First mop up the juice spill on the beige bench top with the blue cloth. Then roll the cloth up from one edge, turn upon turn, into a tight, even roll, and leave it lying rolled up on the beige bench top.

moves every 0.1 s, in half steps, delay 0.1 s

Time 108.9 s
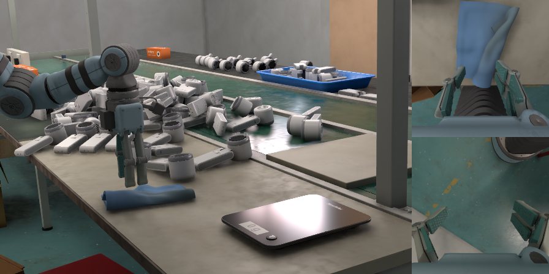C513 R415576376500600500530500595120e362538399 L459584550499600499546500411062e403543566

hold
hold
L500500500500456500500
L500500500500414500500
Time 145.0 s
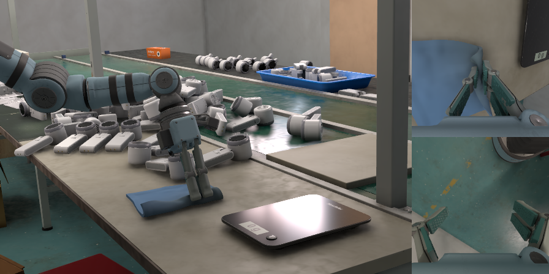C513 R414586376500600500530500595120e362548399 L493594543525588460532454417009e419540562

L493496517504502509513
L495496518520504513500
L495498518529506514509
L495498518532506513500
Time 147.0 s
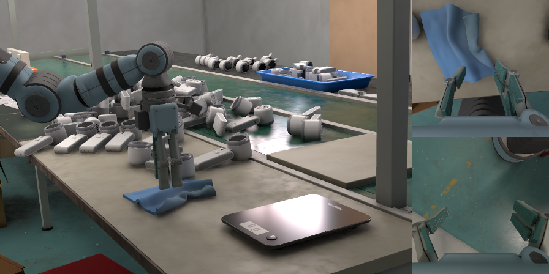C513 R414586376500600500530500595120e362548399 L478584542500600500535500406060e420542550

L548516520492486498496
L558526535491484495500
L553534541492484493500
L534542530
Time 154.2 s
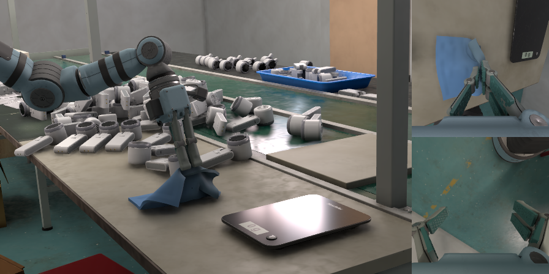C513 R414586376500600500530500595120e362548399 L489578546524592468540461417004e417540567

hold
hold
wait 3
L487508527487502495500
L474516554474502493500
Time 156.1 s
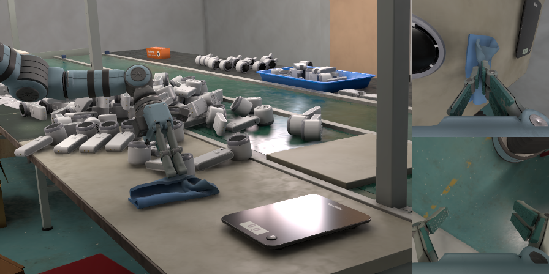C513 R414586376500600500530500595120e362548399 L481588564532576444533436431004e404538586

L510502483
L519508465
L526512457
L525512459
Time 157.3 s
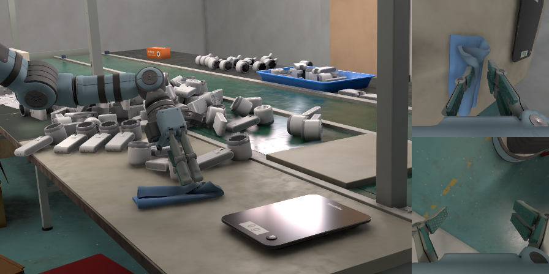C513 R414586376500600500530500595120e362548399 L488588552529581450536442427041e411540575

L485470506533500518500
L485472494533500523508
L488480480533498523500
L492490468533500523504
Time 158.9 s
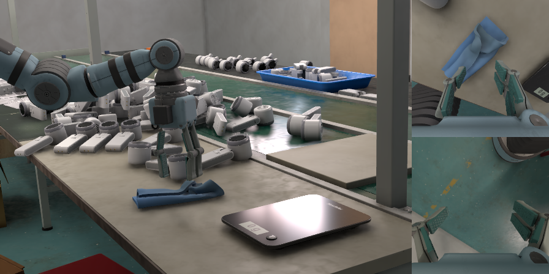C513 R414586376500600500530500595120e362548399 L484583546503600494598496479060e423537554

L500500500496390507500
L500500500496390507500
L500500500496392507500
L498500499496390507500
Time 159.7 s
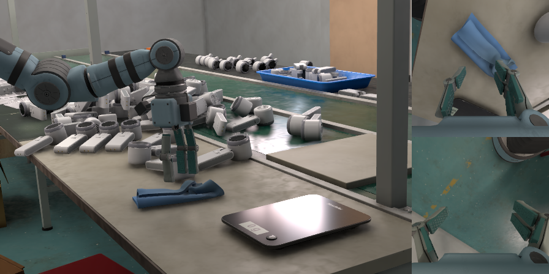C513 R414586376500600500530500595120e362548399 L484583546503600494531505595060e423537554

L500500500496390507500
L499504506499398506490
L492518530506446506500
L488536551512494507488
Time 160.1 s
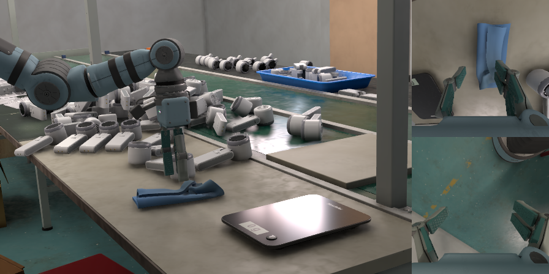C513 R414586376500600500530500595120e362548399 L484584548502600496458505591051e423537554

L492544544509514505500
L498538520503512502487
L500524509
L499510506501502498483
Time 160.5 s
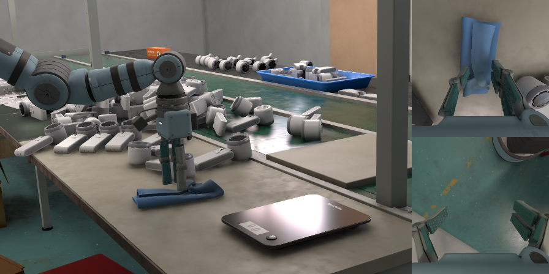C513 R414586376500600500530500595120e362548399 L483591554499600499465500594035e423537555

L495504509
L497502510501500498490
L497502510500500500490
L497504510500500500491
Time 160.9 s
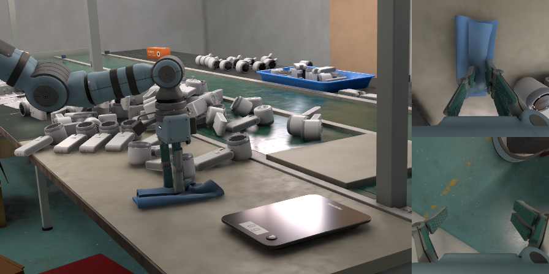C513 R414586376500600500530500595120e362548399 L482592556500600500465500594015e422538557

L497504510500500500493
L497502510
hold
L499496502
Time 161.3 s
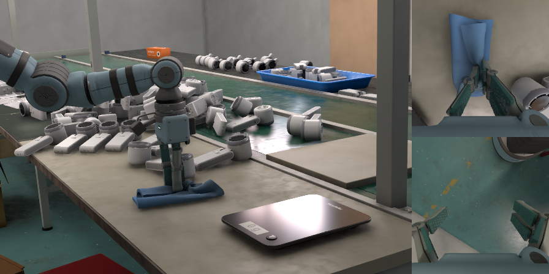C513 R414586376500600500530500595120e362548399 L481593558500600500465500594006e421539558

hold
L500498500500500500490
hold
hold
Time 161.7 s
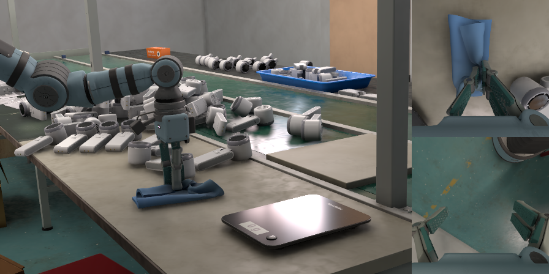C513 R414586376500600500530500595120e362548399 L481592558500600500465500594004e421539558

hold
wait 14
R500494500 L500494500
R500480500e500482500 L500480500e500482500
R500464500e500464500 L500464500e500464500
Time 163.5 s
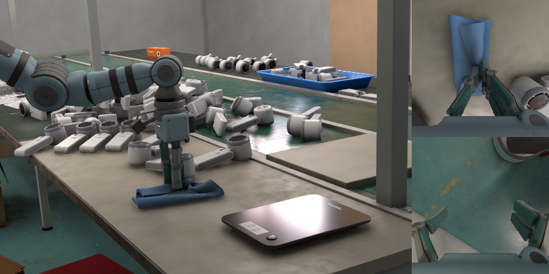C513 R415583376500600500530500595120e362547399 L482590558500600500465500594004e421538558

R500450500e500452500 L499450502e500450500
R497450501e500452500 L497448501e500452500
R498454499e500454500 L500454500e500454500
R500468500e499460502 L500468500e501458498
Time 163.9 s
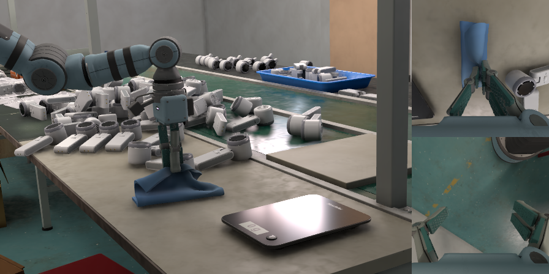C513 R414574376500600500530500595120e362537398 L481581558500600500465500594004e421528558

R500484500 L500484500
hold
hold
hold
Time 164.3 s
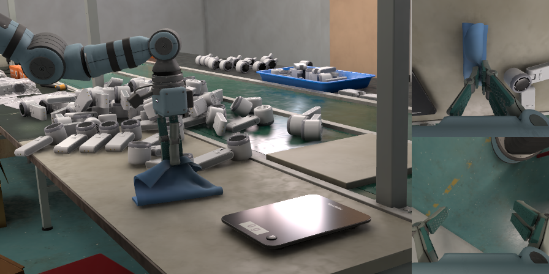C513 R414572376500600500530500595120e362534399 L481579558500600500465500594004e421525558

hold
hold
hold
hold
L484492491492498498500
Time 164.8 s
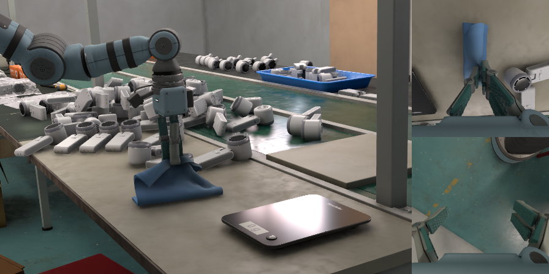C513 R414572376500600500530500595120e362534399 L481579558500600499465501594004e421525558

L467486482487496495500
L454488477482494492500
L448494478480494496500
L453496485481494497500
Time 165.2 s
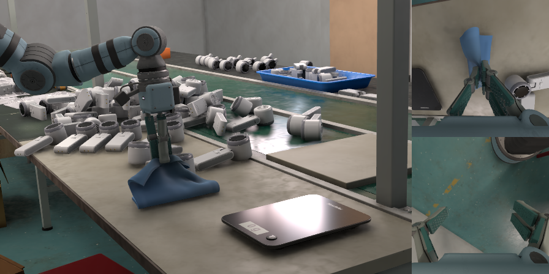C513 R414572376500600500530500595120e362534399 L473577554506599490462511592004e411532567

L463498493483494497500
L477500496
hold
L498500499497500501500
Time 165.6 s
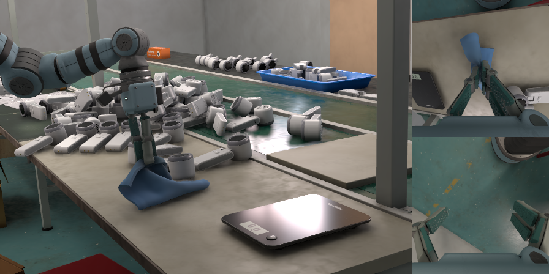C513 R414572376500600500530500595120e362534399 L468577553507598483460518590004e406533573

hold
R500500500
hold
hold
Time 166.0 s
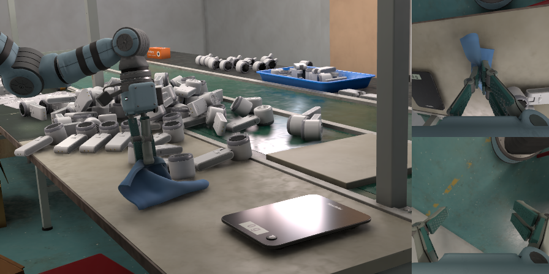C513 R414572376500600500530500595120e362534399 L468577553507598483460519590004e406533573

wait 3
L498466503493496496500
L495434509490492494500
L493420512487492495500
L493422512488496498500
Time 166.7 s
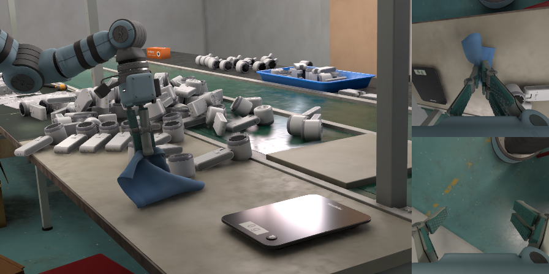C513 R414572376500600500530500595120e362534399 L467566554512597478457524587004e405528580

L494432510490498497500
L496448507
L498470503496500500500
L499488502
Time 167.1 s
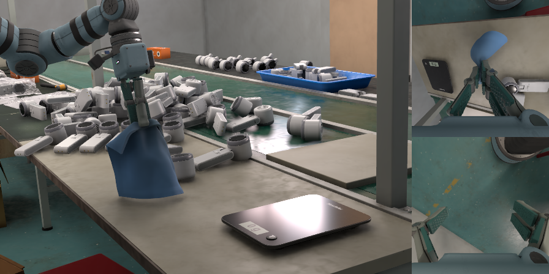C513 R414572376500600500530500595120e362534399 L466556556513596475457528585004e405522586

hold
hold
hold
hold
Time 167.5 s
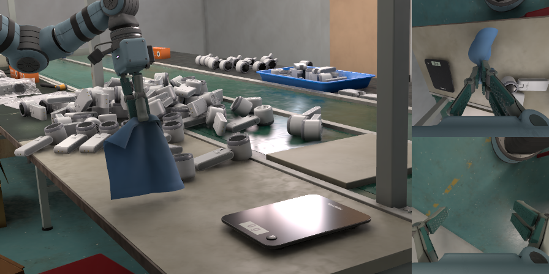C513 R414572376500600500530500595120e362534399 L466555556513596474457529585004e405522587

hold
hold
hold
hold
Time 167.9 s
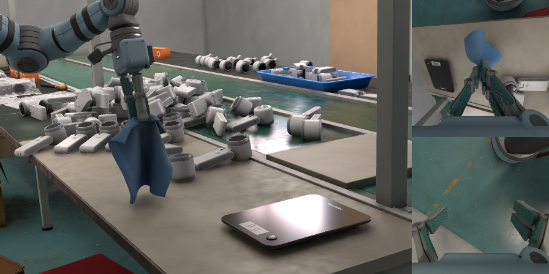C513 R414572376500600500530500595120e362534399 L466555556513596474457529585004e405522587

hold
hold
hold
hold
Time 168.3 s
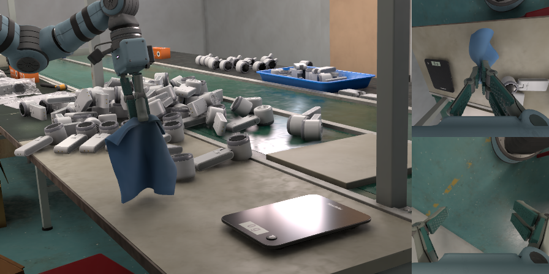C513 R414572376500600500530500595120e362534399 L466555556513596474457529585004e405522587

hold
hold
hold
hold
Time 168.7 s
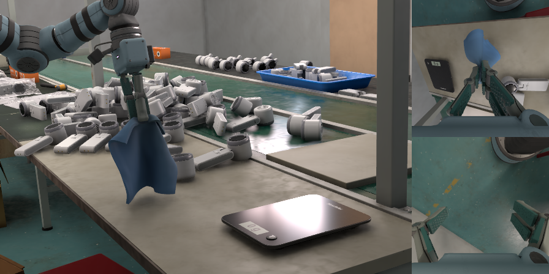C513 R414572376500600500530500595120e362534399 L466555556513596474457529585004e405522587

hold
hold
hold
hold
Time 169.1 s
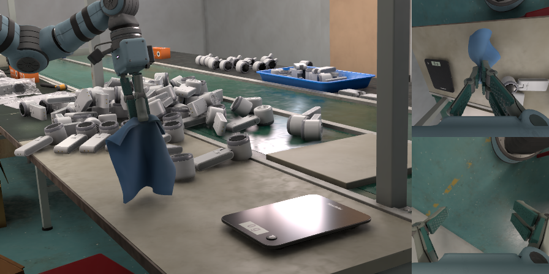C513 R414572376500600500530500595120e362534399 L466555556513596474457529585004e405522587

hold
hold
hold
hold
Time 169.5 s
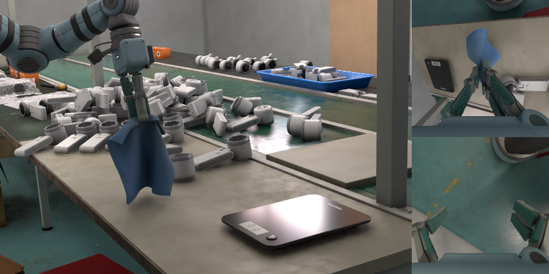C513 R414572376500600500530500595120e362534399 L466555556513596474457529585004e405522587

hold
hold
hold
hold
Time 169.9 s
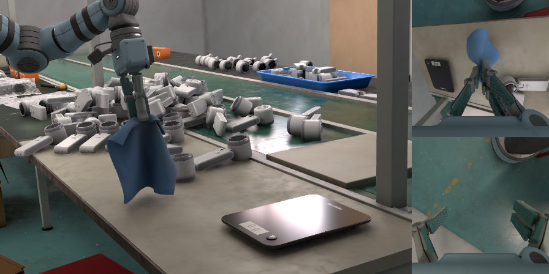C513 R414572376500600500530500595120e362534399 L466555556513596474457529585004e405522587

hold
hold
hold
hold
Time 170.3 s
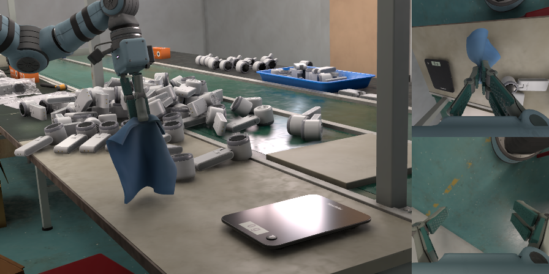C513 R414572376500600500530500595120e362534399 L466555556513596474457529585004e405522587

hold
hold
hold
hold
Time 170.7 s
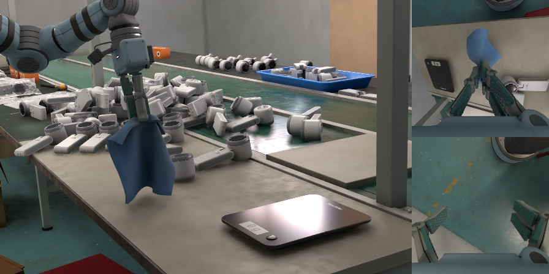C513 R414572376500600500530500595120e362534399 L466555556513596474457529585004e405522587

hold
hold
hold
hold
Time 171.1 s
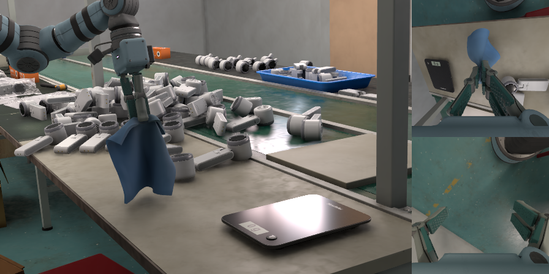C513 R414572376500600500530500595120e362534399 L466555556513596474457529585004e405522587

hold
hold
hold
hold
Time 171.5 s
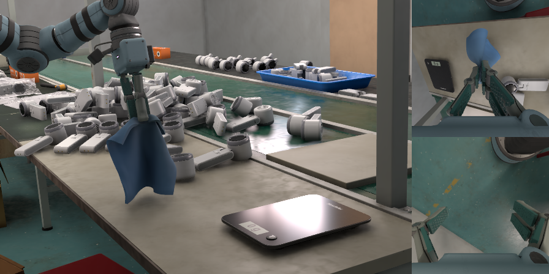C513 R414572376500600500530500595120e362534399 L466555556513596474457529585004e405522587

hold
hold
hold
hold
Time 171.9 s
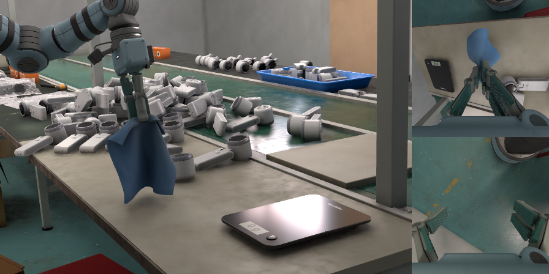C513 R414572376500600500530500595120e362534399 L466555556513596474457529585004e405522587

L500500500504540489500
L500500500511582476500
L500498500514604471500
L500498500516606472500
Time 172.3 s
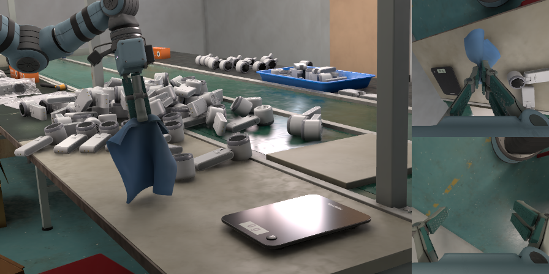C513 R414572376500600500530500595120e362534399 L467555556513596474503526596004e405522587

L500500500516604472500
L500500500515604469500
L500500500515606469500
L500498500514608471500
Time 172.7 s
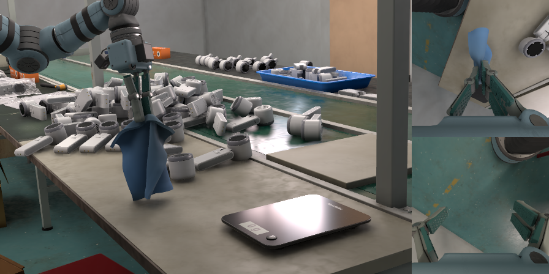C513 R414572376500600500530500595120e362534399 L467555556514596474572508569004e405522587

L498500499516606472500
L500500500516604472500
L500500500514604471500
L500498500514606471500
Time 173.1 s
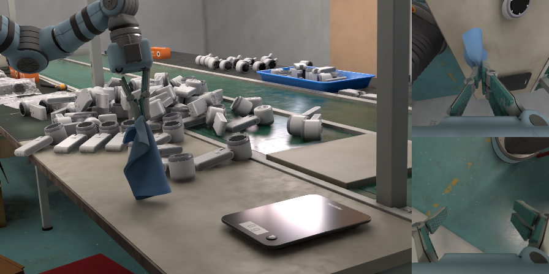C513 R414572376500600500530500595120e362534399 L467555556513596474599487501004e405522587

L500498500515606469500
L500500500515604469500
L500500500514604471500
L497498498516602470500
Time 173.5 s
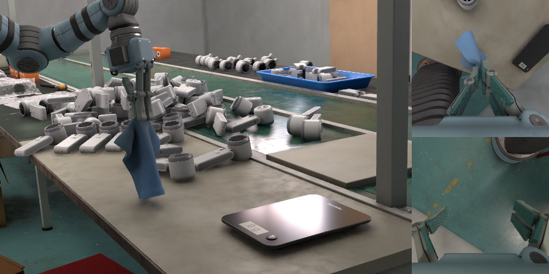C513 R414572376500600500530500595120e362534399 L467555556514595474568472433004e405522587

L488494480516566468500
L478492461512524466500
L471494450508506465500
L469498449507502467500
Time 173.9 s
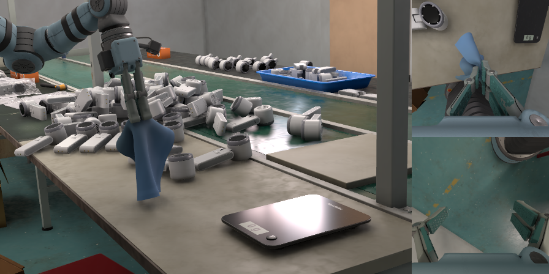C513 R415572376500600500530500595120e362534399 L464554551527594479540469414004e399523590

L474502456510502469500
L481504464511502472500
L490504481507500483500
hold
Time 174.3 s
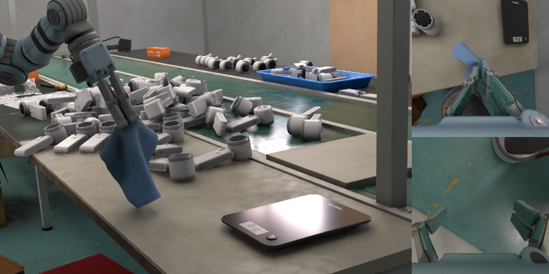C513 R414572376500600500530500595120e362534399 L459555542547587485532468411004e392531587

L498500499
L500498500500502500500
hold
L500500500
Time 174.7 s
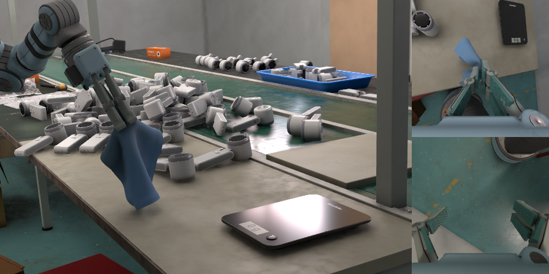C513 R414572376500600500530500595120e362534399 L459555542547587485531468411004e392531587

hold
hold
hold
hold
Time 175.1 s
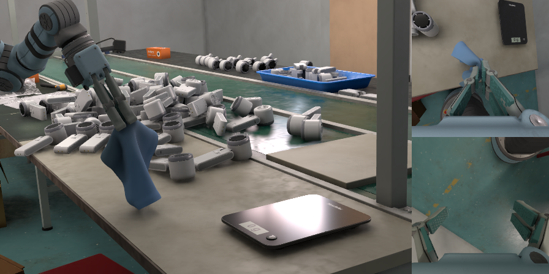C513 R414572376500600500530500595120e362534399 L459555542547587485531468411004e392531587

hold
hold
hold
hold
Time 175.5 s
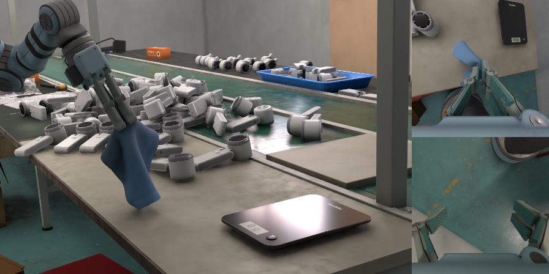C513 R414572376500600500530500595120e362534399 L459555542547587485531468411004e392531587

hold
hold
hold
hold
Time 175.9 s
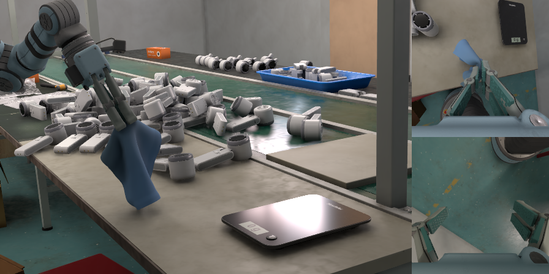C513 R414572376500600500530500595120e362534399 L459555542547587485531468411004e392531587

hold
hold
hold
hold
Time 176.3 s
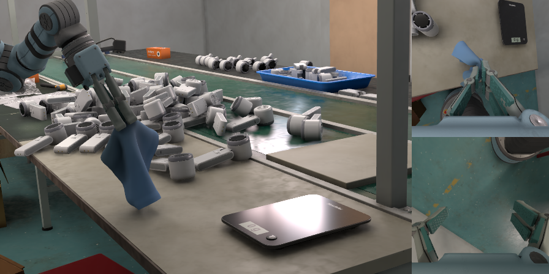C513 R414572376500600500530500595120e362534399 L459555542547587485531468411004e392531587

hold
hold
hold
hold
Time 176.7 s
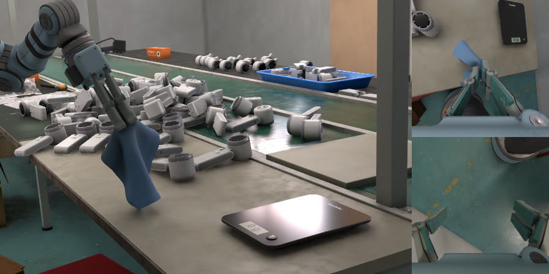C513 R414572376500600500530500595120e362534399 L459555542547587485531468411004e392531587

hold
hold
hold
hold
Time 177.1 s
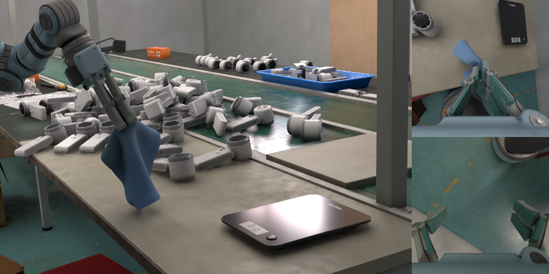C513 R414572376500600500530500595120e362534399 L459555542547587485531468411004e392531587

hold
L497496539501498514500
L492494580500496530500
L489496606501496539500
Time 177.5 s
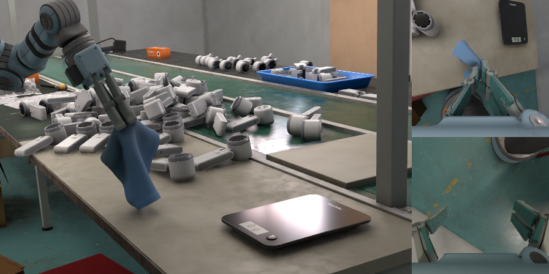C513 R414572376500600500530500595120e362534399 L458554549538591486535472411004e393522595

L489498606505496540500
L487506598509496537500
L484514578510496531500
L489522544507498520500
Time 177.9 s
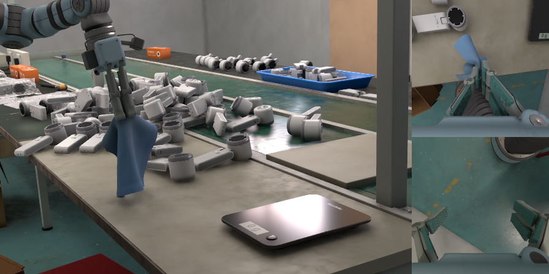C513 R414572376500600500530500595120e362534399 L456556569514598489543484411004e395508602

L497524510
L512520470499500497500
L528514442496500491500
L535514428492500489500
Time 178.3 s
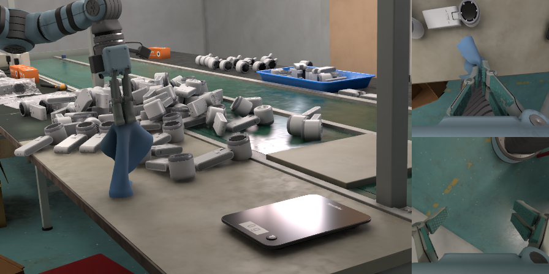C513 R414572376500600500530500595120e362534399 L458559566513598488544484411004e397518596

L537518425491500488500
L534526427492502489500
L533534429496502491500
L535542428500500496500
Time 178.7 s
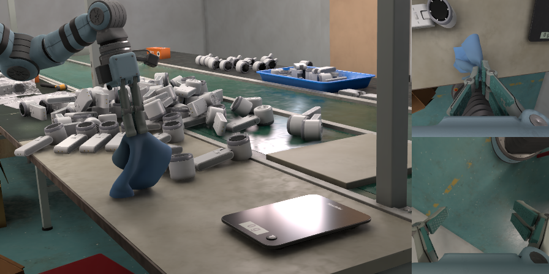C513 R414572376500600500530500595120e362534399 L465565551519597483542477412004e402531580

L536546431506498501500
L534550430509498505500
L532550433512498507500
L530552437512498507500
